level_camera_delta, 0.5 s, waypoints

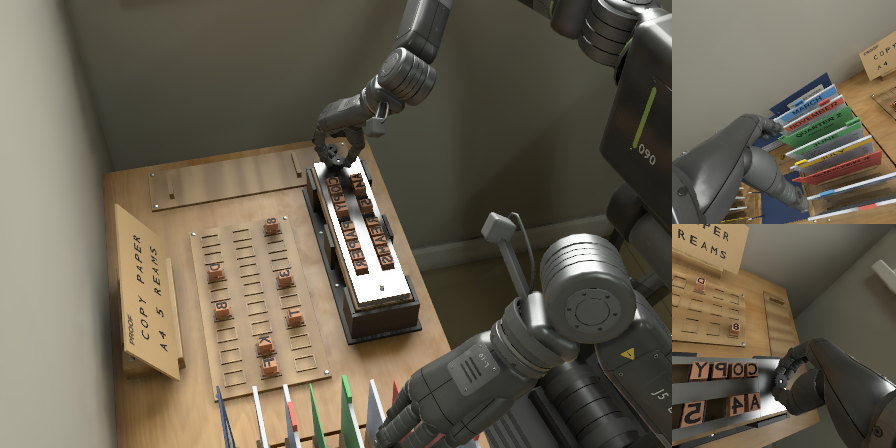R 11 920 963, 0 100 0, -94 0 33, 15, tips 15 32 123, 24 62 125, 7 63 125, -10 41 57, -22 41 52. L 105 691 344, 0 100 0, 93 -1 37, 96, tips 15 12 123, 21 -106 124, 4 -106 125, -13 -107 122, -28 -104 102. Base. Camera 1015, 0 75 66, 100 -1 0

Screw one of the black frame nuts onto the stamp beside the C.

R499500499500633500486t504535483i497482493m499482491r499503498l500500500 L500500500500500500500 B500500500
